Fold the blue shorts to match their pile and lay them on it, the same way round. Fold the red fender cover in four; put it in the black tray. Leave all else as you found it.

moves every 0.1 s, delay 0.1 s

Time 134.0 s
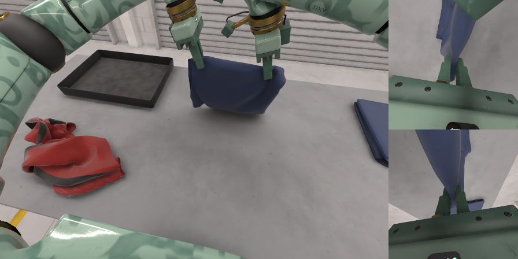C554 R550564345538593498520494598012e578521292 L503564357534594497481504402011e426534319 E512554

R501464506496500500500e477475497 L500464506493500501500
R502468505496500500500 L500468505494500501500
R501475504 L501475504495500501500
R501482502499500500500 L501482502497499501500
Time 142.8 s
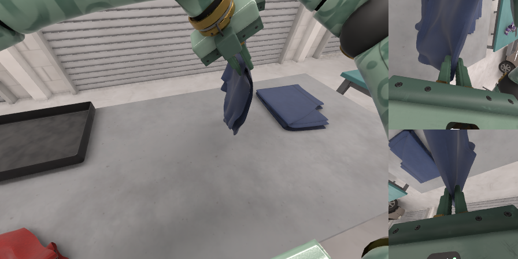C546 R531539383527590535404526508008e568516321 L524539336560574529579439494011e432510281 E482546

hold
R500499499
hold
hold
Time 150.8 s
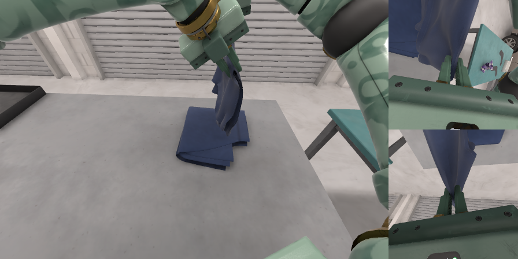C546 R526539384526590536404526505008e565516323 L521540336559574531579439497011e430510278 E480546

R521499494 L520499494500500496500
R525499493500500499500 L524499493500500495500
R527499492500500499500 L525499493500501494500
R527500492500501499500 L525499493500501494500
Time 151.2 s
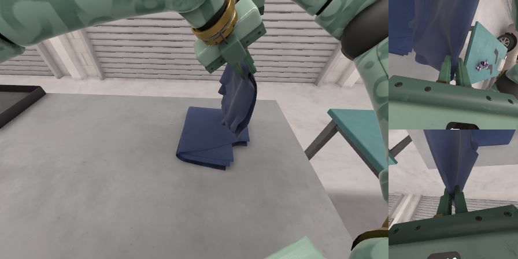C546 R535540382527589536404527505008e573517322 L530540334564571531575434497011e434511279 E480546

R527500493500501498500 L526500493500501494500
R527500493e523498491 L526501494500501494500
R526501493500500499500e523497490 L525501494500500494500
R526501494500500499500 L526501494500500494500
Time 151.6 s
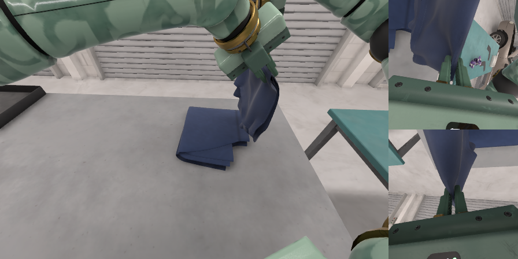C546 R547540379529589536404529506008e583517319 L541540332570565530569428496011e440514281 E480546

R528502494 L528502494500500493500
R531504495 L530503495500500491500
R532506495500500499500 L531506495500500491500
R530507496 L530508495500500492500
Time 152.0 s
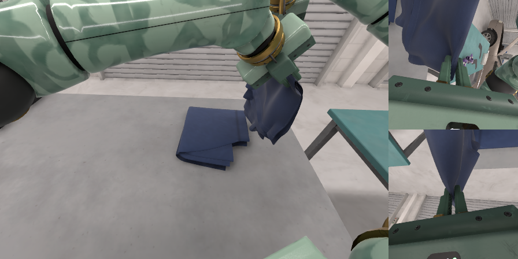C546 R560542377530588536405530506008e594519314 L554542330577557529561421497011e447517282 E480546

R523508497500500499500 L524509496500500491500
R517510498 L517510497500500492500e507511502
R508514498 L508513498500500494500e502508502
R503515499 L502516499
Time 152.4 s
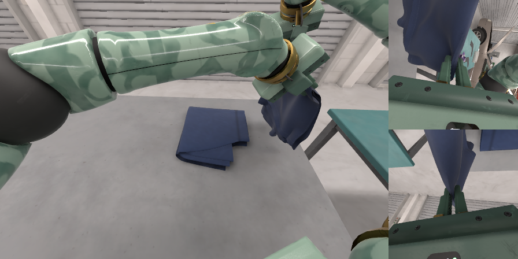C546 R569547376531588536405531506008e601523311 L563547329583548529551414497011e452523283 E480546

R500514499 L499515499
R499511500 L499512499
R500506499
R500501499 L500501499
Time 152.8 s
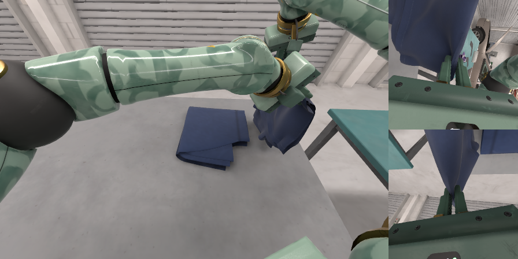C546 R569553376531588536405531506008e603527310 L564553329583547529550413497011e452526284 E480546

hold
hold
hold
hold
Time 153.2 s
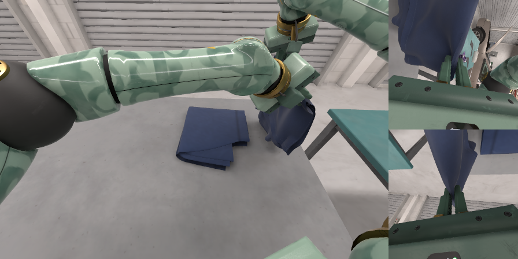C546 R569553376531588536405531506008e603527310 L564553329583547529550414497011e452526284 E480546

hold
R499498499
hold
hold
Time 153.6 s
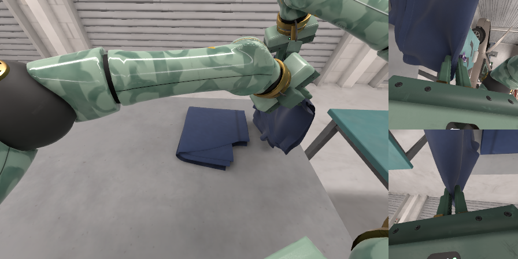C546 R569553376531588536405531506008e603527310 L564553329583547529550414497011e452526284 E480546

R500499500
hold
hold
hold
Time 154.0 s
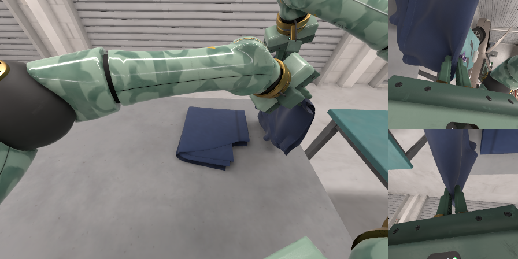C546 R569553376531588536405531506008e603527310 L564553329583547529550414497011e452526284 E480546

hold
hold
hold
hold
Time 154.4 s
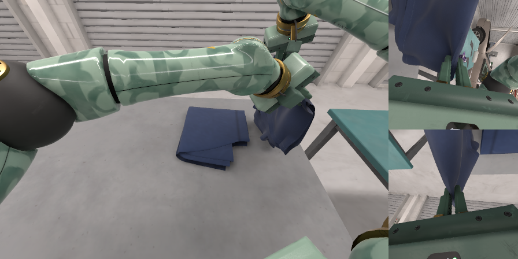C546 R569553376531588536405531506008e603527310 L564553329583547529550414497011e452526284 E480546

hold
hold
hold
hold
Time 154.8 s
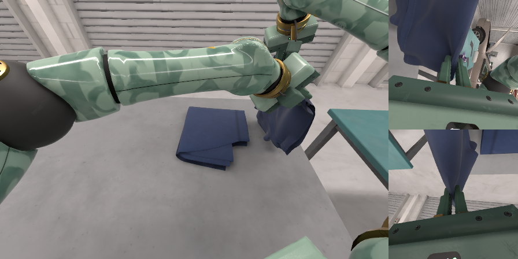C546 R569553376531588536405531506008e603527310 L564553329583547529550414497011e452526284 E480546

hold
hold
hold
hold
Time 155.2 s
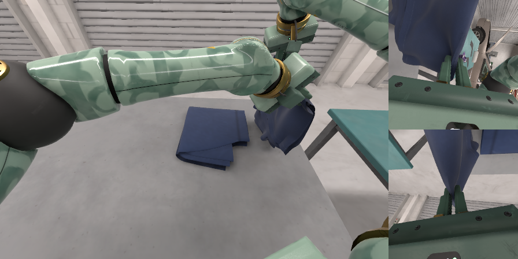C546 R569553376531588536405531506008e603527310 L564553329583547529550414497011e452526284 E480546

hold
hold
hold
hold
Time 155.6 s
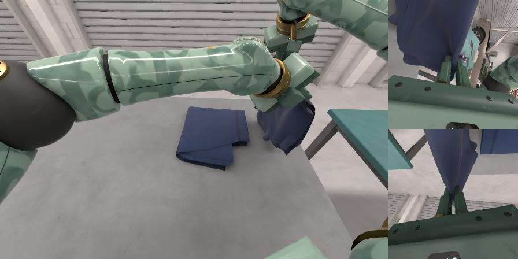C546 R569553376531588536405531506008e603527310 L564553329583547529550414497011e452526284 E480546

hold
hold
hold
hold
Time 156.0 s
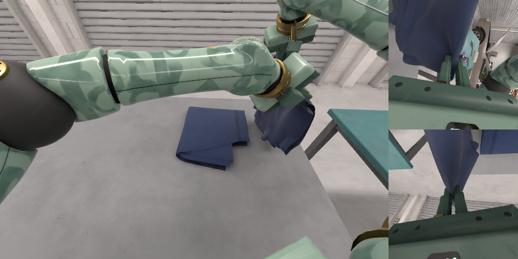C546 R569553376531588536405531506008e603527310 L564553329583547529550414497011e452526284 E480546

hold
hold
hold
hold
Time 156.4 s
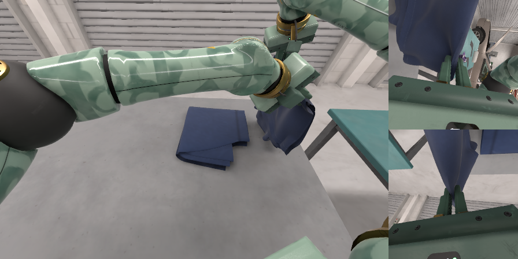C546 R569553376531588536405531506008e603527310 L564553329583547529550414497011e452526284 E480546

hold
hold
hold
hold
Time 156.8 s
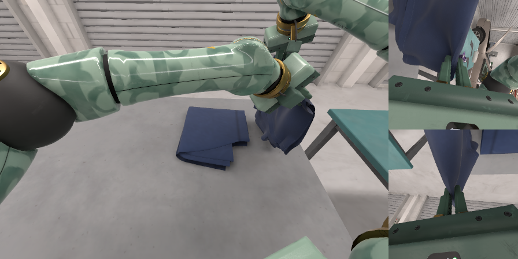C546 R569553376531588536405531506008e603527310 L564553329583547529550414497011e452526284 E480546

R495509500 L495509499500500501500
R489519500 L489519500500500502500
R482528502 L481528502500501504500
R476533502499499500500 L475533502500501506500
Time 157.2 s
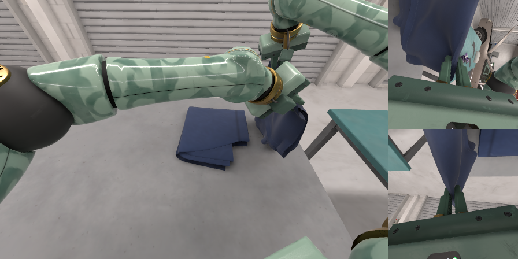C546 R566559376531588536405531506008e602529311 L561559330582549529552415497011e450527284 E480546

R472534502 L472534502500500506500
R470531503500499499500 L469531503500500506500
R467528503 L466528503500500507500e477504500
R464526503501500499500 L464526504501500507500e477502499
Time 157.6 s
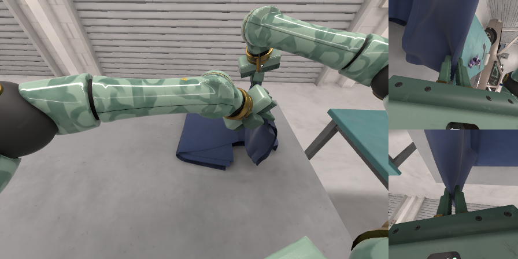C546 R554573378532588535405532505008e596534316 L548573331577556529560420497011e442532285 E480546

R462524503500500499500 L462524504501500507500e475502498
R462521503500500498500 L462521504500500507500
R464517503 L464518504500500507500
R468513503501499498500 L468515503500501507500
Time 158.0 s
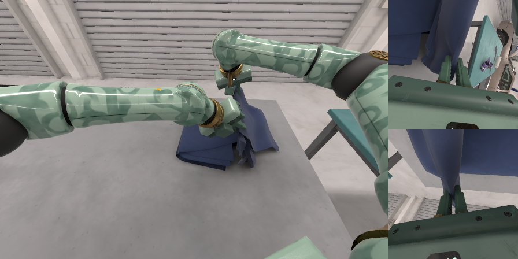C546 R537584379534587535406534506008e582537323 L532583333571564530568426496010e431533284 E480546

R475510502 L475510502500501505500
R481506502500499499500 L482506502500500504500
R490503501 L491503501
hold
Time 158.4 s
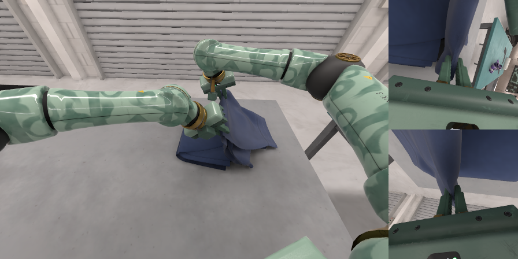C546 R527588381536587535407536505008e571539326 L522588334567569529573431496010e424535283 E480546

hold
L500499499501500500500
hold
hold
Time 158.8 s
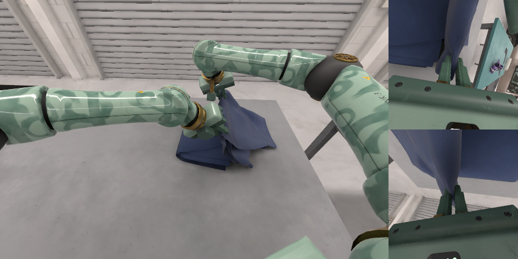C546 R527588381536587535407536505008e570540326 L521588334566569530573432495010e424534283 E480546

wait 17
L500499500
hold
hold
R495502500 L495502500500500501500
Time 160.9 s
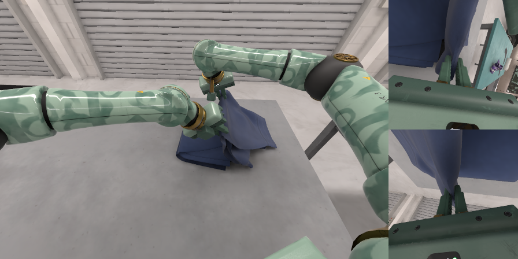C546 R527588381536587535407536505008e570540326 L521588334566569530573432495010e424534283 E480546

R489506502500500499500 L489506502500500502500
R483510503500500498500 L483511503500500503500
R480513504500500498500 L480513504501499503500
R478514504501500498500 L478514504501499504500
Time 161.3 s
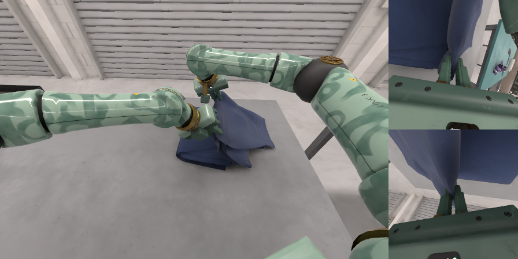C546 R522592382537586535408538505008e565541327 L516592335564571530575434495010e422536282 E480546

R478513504501500498500 L477514504500500504500
R478512504500500498500 L478513504500500504500
R477512503500500498500 L477512504500500504500
R477511503501500498500 L477512504500500504500
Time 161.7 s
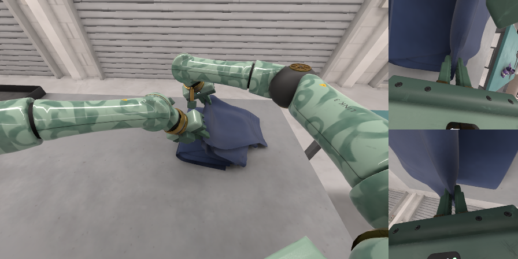C546 R512598384540585534409541506008e553545327 L506598337560574530579438495010e417538281 E480546

R477511503501499498500 L477511504501500504500
R478510503500499498500 L479510503501500503500
R480508502500500498500 L481509502500500503500e491501496
R485506501 L485507501e495499498
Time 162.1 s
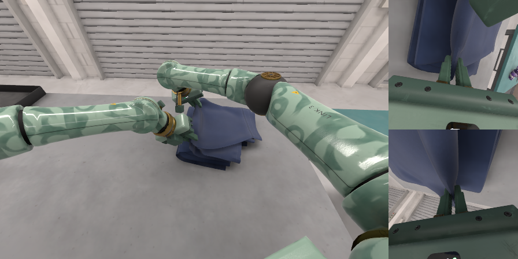C546 R503603386543584534410544506008e539549325 L497603339556577531581442495010e412541279 E480546

R490504501501499499500 L490504501500500502500e496500498
R495502501 L495502500e498501499
R498500500
hold
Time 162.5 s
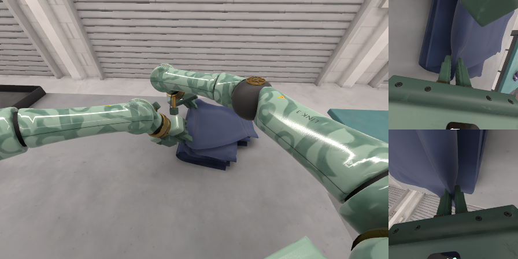C546 R499605386544583535411545506008e531550323 L493605340555578531583444495010e410541278 E480546

hold
hold
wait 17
R498501500 L498501500500500499500
R496502500500500499500 L497502500500499497500
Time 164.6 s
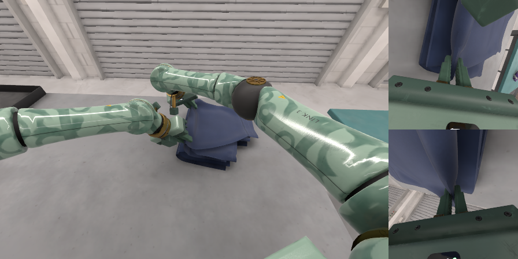C546 R499605386544583535411545506008e531550323 L493605340555578531583444495010e410541278 E480546

R494503500 L496502500501499496500
R494503500500500499500 L495502500501500497500
R496503500500500499500 L496503500500500497500
R496502500 L496503500500500497500
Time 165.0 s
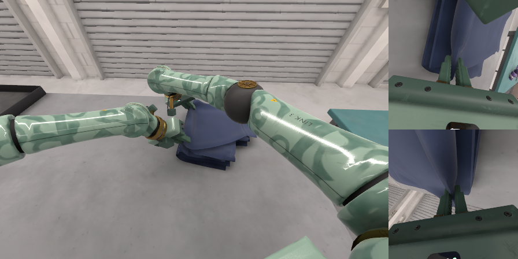C546 R497607387545582535412546506008e526551321 L491607340558575531580440495010e408544277 E480546

R497501500 L497501500
hold
hold
hold
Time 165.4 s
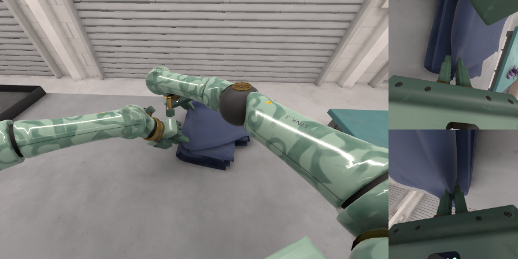C546 R496607387546582535412547506008e523552319 L490607340560574531579438495010e406546276 E480546

hold
hold
R500500500
hold
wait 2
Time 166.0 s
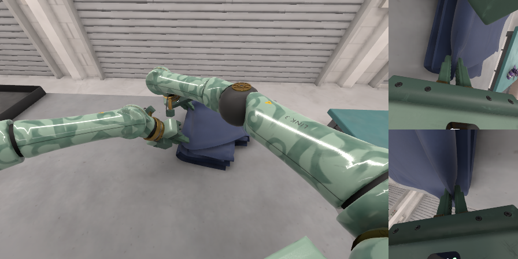C546 R496607387546582535412547506008e523552319 L490607340560574531579438495010e406546276 E480546

R499499499500500499518 L499500499499500500515
R498498499500499499530 L499499499499501500527
R498498499500499501500 L498498500
R498497500500500503500 L497498500
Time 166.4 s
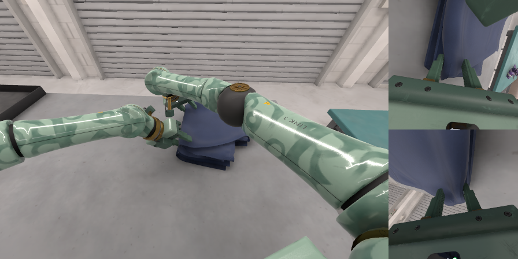C546 R495607387546582535412547505038e522552319 L490607340560574530578438495037e406547276 E480546

R493495499500500505500 L493496499500500501500
R487492498500500508500 L487493498500500503500
R483489497501500511500 L482489498501500505500
R480486497501500513503 L480486497501500508503
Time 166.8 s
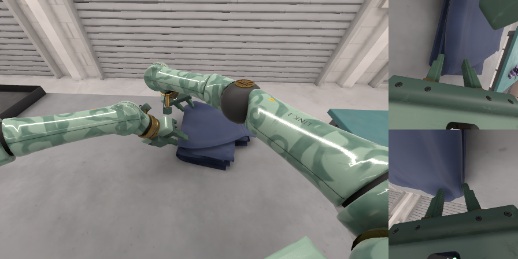C546 R491605386538586535408539505038e524550320 L486605340558576530580441495037e404545275 E480546

R480481495501500514500 L480481495501499510500
R482476491501500514500 L482476491500500512500
R486471485500500513500e525484509 L485471485500500513500
R490470481500500511500e525483508 L489470481501500513500e500457492
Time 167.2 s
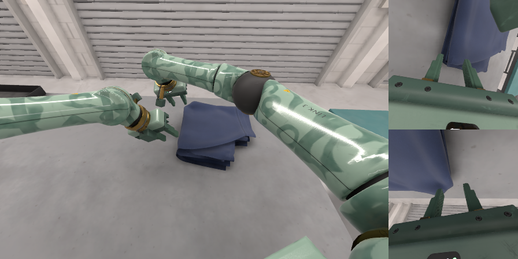C546 R483596383520591537402519506041e531546323 L477596337546583531588454495040e401534273 E480546

R495480486500500506500 L494481487501500508500e502472495
R499493495500500502500 L498493495
hold
hold
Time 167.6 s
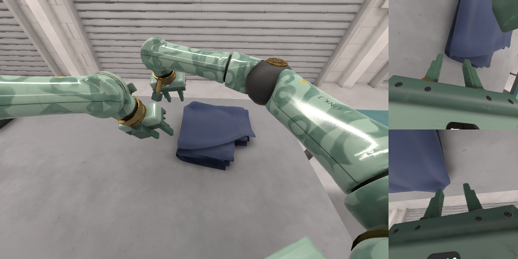C546 R480589379512592537401511506041e538541325 L475589332537587532592462494040e401522271 E480546

R501499499
hold
R501499499 L501499499
L502499499
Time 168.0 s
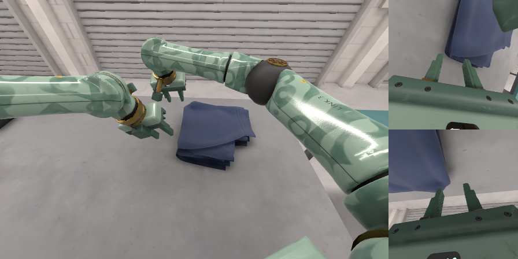C546 R481589379512592537401511506041e538541325 L475589332538587532592462494040e401522271 E480546

hold
hold
hold
R502497497500504501519 L496498497499500501519
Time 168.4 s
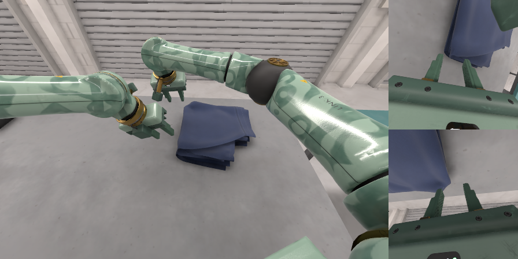C546 R481589379512592537401511506041e538541325 L475589332538587532592462494040e401522271 E480546

R505494493499508502500 L492496494499501502500
R507492490499512502500 L489494491499501502500
R508491488498515503500 L486493489498501503500
R509490488498516503500 L484493488498501503500
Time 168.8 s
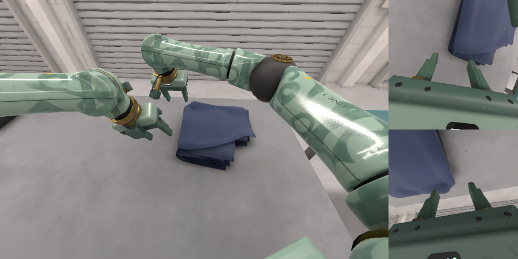C546 R483587376515593534402508520060e539540326 L471587330535588530593465494059e399521269 E480546

R510491487498516503500 L484493488498501503500
R510491487498515503500 L485492488498501503500
R511490487498516503500 L484493488498501503500
R511491487498516503500 L484493487497501503500
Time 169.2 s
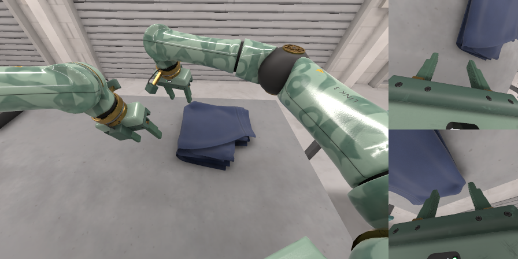C546 R487583371517595527409504542060e543536326 L465584324532591527595469493059e394517264 E480546

R511492487498516503500 L483493487498501503500
R512493487498516503500 L483494487498501503500
R511492487498516503500 L483494488498501503500
R512492488498516503500 L484494488498501503500
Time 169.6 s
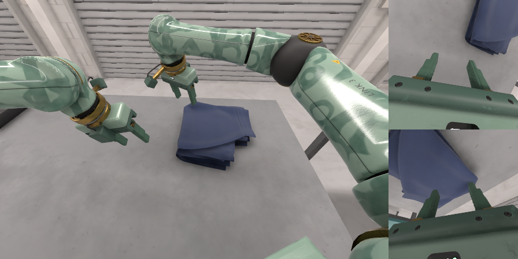C546 R492579365518596521422501563060e548531327 L457582319528593524596472493059e390515259 E480546

R512493487498516503500 L483494487498501503500
R512494487498516503500 L483494487498501503500
R512494487498516504500 L482494487497500504500
R512494487498515504500 L482495487497500504500
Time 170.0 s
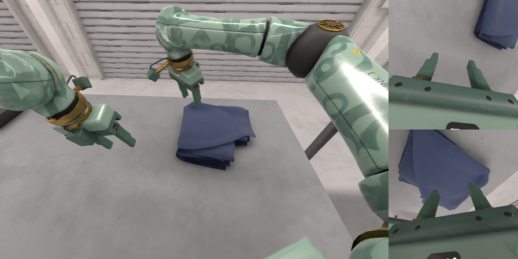C546 R497577360517598514440500580060e554526326 L449579314525595521597476492059e386513253 E480546

R513495487498515503500 L482495487498501503500e492495486
R513496488498516503500 L482495487498501503500e492494485
R513496488498516503500 L482495487498501503500e493495486
R514497488498516503500 L482496487498501503500
